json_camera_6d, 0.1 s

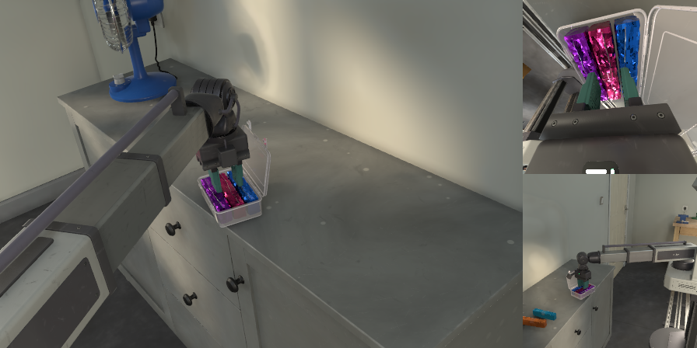R -70 12 1096, 10 84 53, 93 -28 26, 34. Base. Camera 644, -10 -84 -53
{"arm": {"position": [-0.070, 0.012, 1.096], "rotation": [-0.364, -0.463, 0.808, 0.926, -0.276, 0.258], "gripper": 0.034}, "base": [0.000, 0.000, 0.000]}

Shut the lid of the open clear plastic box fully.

{"arm": {"position": [-0.070, 0.013, 1.096], "rotation": [-0.364, -0.464, 0.808, 0.921, -0.312, 0.235], "gripper": 0.000}, "base": [0.000, 0.000, 0.000]}
